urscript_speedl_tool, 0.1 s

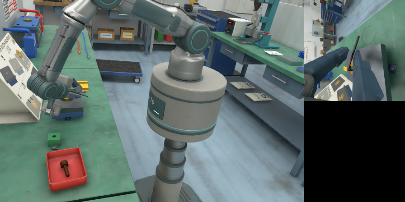R -272 522 974, 23 52 82, -17 85 -49, 18. Camera 620, 5 47 88, 99 -12 0

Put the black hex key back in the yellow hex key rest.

speedl(in_tool([0.002, -0.009, 0.020, -0.05, -0.25, 0.25]), a=5)
rq_move(213)
